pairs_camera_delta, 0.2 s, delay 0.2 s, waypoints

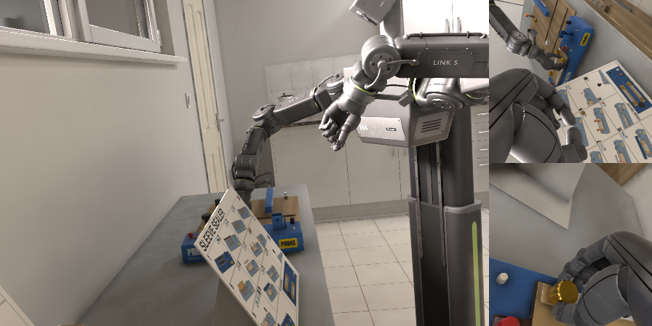R 3 200 1402, 13 97 20, -41 24 -88, 17, tips 10 25 104, 20 54 106, 4 54 105, -9 35 47, -18 35 43. L 181 -25 930, -42 91 -6, 6 -4 -100, 0, tips 15 -31 91, 16 -48 92, 6 -37 62, -8 -34 56, -18 -33 50. Base. Camera 535, -13 -98 -18

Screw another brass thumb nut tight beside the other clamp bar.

R: position x=-1 y=-1 z=-1 rotation rx=+2.8 ry=+28.8 rz=+5.9 grip=-14 thumb thumb_x=+4 thumb_y=+14 thumb_z=-4 index index_x=-1 index_y=-7 index_z=-2 middle middle_x=+1 middle_y=-5 middle_z=-2 ring ring_x=+0 ring_y=+0 ring_z=+0 little little_x=+0 little_y=+0 little_z=+0 | L: position x=+0 y=+0 z=+0 rotation rx=-0.2 ry=-0.5 rz=-0.1 thumb thumb_x=+0 thumb_y=+0 thumb_z=+0 index index_x=+0 index_y=+0 index_z=+0 middle middle_x=+0 middle_y=+1 middle_z=+0 ring ring_x=+0 ring_y=+0 ring_z=+0 little little_x=+0 little_y=+0 little_z=+0 | base forward=+0 left=+0 turn_left=+0.1
